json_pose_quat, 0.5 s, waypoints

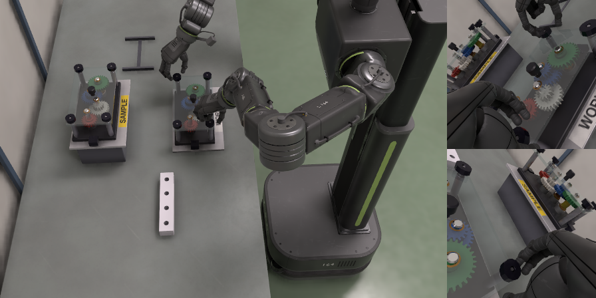R 539 -98 94, 0 0 -100, 86 50 0, 31, tips 13 17 104, 20 61 105, 5 61 105, -8 34 55, -18 33 50. L 439 88 96, 0 0 -100, -94 34 0, 31, tips 12 -17 105, 20 -59 105, 5 -61 105, -8 -34 56, -18 -33 50. Base. Camera 456 1001 1173, -3 -60 -80, -100 5 0
{"right": {"position": [0.539, -0.098, 0.094], "rotation": [0.003, -0.498, -0.867, -0.001], "gripper": 0.031, "thumb": [0.013, 0.017, 0.104], "index": [0.020, 0.061, 0.105], "middle": [0.005, 0.061, 0.105], "ring": [-0.008, 0.034, 0.055], "little": [-0.018, 0.033, 0.050]}, "left": {"position": [0.439, 0.088, 0.096], "rotation": [0.001, -0.574, 0.819, 0.002], "gripper": 0.031, "thumb": [0.012, -0.017, 0.105], "index": [0.020, -0.059, 0.105], "middle": [0.005, -0.061, 0.105], "ring": [-0.008, -0.034, 0.056], "little": [-0.018, -0.033, 0.050]}, "base": [0.000, 0.000, 0.000]}

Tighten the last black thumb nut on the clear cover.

{"right": {"position": [0.536, -0.086, 0.094], "rotation": [0.001, -0.498, -0.867, 0.001], "gripper": 0.032, "thumb": [0.013, 0.018, 0.105], "index": [0.020, 0.060, 0.105]}, "left": {"position": [0.444, 0.100, 0.095], "rotation": [-0.001, -0.574, 0.819, -0.001], "gripper": 0.032, "thumb": [0.013, -0.017, 0.105], "index": [0.020, -0.062, 0.105], "middle": [0.005, -0.062, 0.105], "little": [-0.017, -0.032, 0.050]}, "base": [0.000, 0.001, 0.001]}
